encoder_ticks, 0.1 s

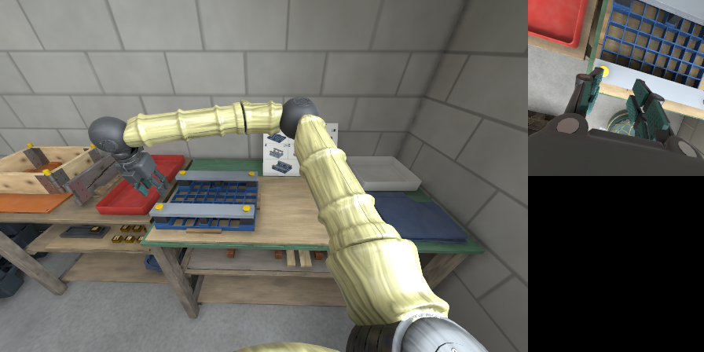R joints 108 25 83 101 89 92 107, 757 10 226, 26 -16 -95, -54 -84 -1, 51. Torso joints 562. Base. Head -31 35. Camera 126 -46 628, 70 -42 -57, -52 -86 0
3277,2330,2992,3193,3062,3100,3270,51,562,0,0,2048,1695,2442

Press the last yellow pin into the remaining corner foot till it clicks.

3293,2327,2984,3210,3047,3111,3288,51,561,0,0,2048,1696,2442
